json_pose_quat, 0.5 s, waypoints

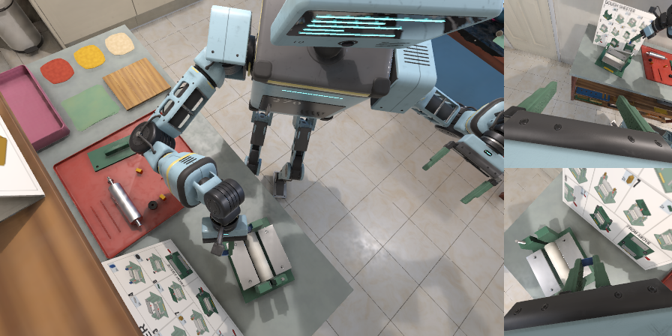R 582 -186 188, 44 6 -89, 19 -98 2, 19. L 367 368 352, 58 -52 -62, -66 -75 1, 110. Base. Camera 664 -170 947, -41 4 -91, -10 99 9
{"right": {"position": [0.582, -0.186, 0.188], "rotation": [0.011, -0.968, -0.095, -0.231], "gripper": 0.019}, "left": {"position": [0.367, 0.368, 0.352], "rotation": [0.158, 0.843, -0.319, 0.404], "gripper": 0.110}, "base": [0.000, 0.000, 0.000]}

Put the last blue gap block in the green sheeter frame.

{"right": {"position": [0.632, -0.071, 0.181], "rotation": [0.052, -0.947, -0.207, -0.240], "gripper": 0.000}, "left": {"rotation": [0.159, 0.843, -0.319, 0.404]}}
